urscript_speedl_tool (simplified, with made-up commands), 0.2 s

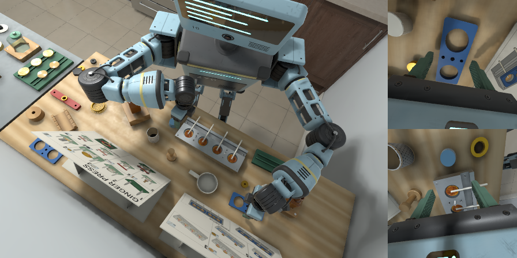R 14 784 433, -1 100 0, 52 0 85, 76. L 291 858 89, 1 100 0, -43 0 -90, 76. Base. Camera 888, 7 89 44, 100 -8 0

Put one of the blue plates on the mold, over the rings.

right: speedl(in_tool([0.000, 0.000, 0.000, 0.00, 0.00, 0.00]), a=5)
right: rq_move(78)
left: speedl(in_tool([-0.001, 0.002, 0.047, 0.00, 0.00, 0.00]), a=5)
left: rq_move(79)
set_base([0.000, 0.000, 0.00])
